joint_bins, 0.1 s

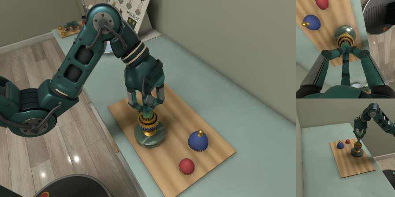R joints -3 21 113 -29 -103 -147, 498 -33 162, 0 0 -100, -70 71 0, 0, tips 0 -8 153, 7 4 154, -8 5 153. Torso joints 707. Camera 384 -350 557, 24 63 -74, 91 -41 -6

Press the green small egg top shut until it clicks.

128 128 128 128 129 128 0 128 131 128 125 126 127 131 126 127 128
